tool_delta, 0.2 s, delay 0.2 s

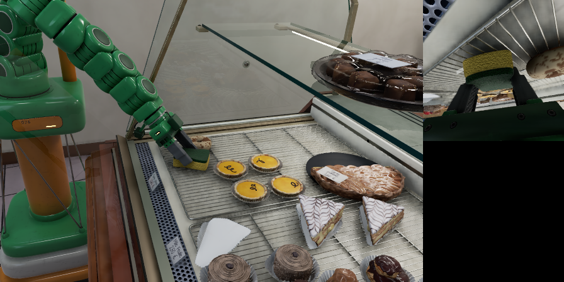R -43 493 850, 66 74 -14, 20 0 98, 54. Camera 528, 2 47 88, 100 -4 0

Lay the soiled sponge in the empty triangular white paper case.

R498472487500500500499
